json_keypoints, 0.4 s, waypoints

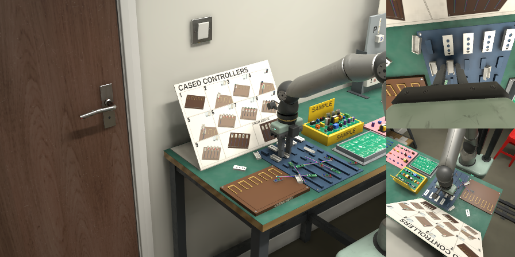R 489 56 22, 0 0 -100, 1 -100 0, 24. Camera -548 1130 857, 74 -50 -45, -56 -83 -2
{"arm": {"points": [488.9, 56.6, 141.7, 488.5, 78.3, 21.6, 488.8, 34.0, 21.8]}}

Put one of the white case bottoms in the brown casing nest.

{"arm": {"points": [488.6, 55.4, 142.0, 488.4, 72.5, 22.1, 488.7, 39.5, 21.9]}}
